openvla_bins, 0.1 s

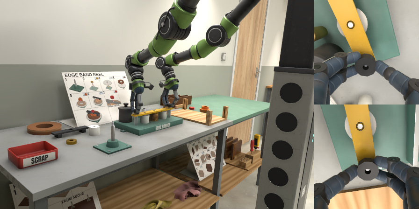R 72 -1 1437, -7 98 20, -69 -19 69, 20, tips 0 -19 143, 12 19 145, -12 17 145. L -101 27 1243, -6 98 20, 38 21 -90, 20, tips 0 19 144, 12 -17 145, -12 -18 146. Base. Camera 380, 5 -98 -19

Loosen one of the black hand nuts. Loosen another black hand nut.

128 128 128 130 84 119 10 128 128 128 128 128 128 128 128 128 128 128 128 132 84 119 9 128 128 128 128 128 128 128 128 128 128 128 128
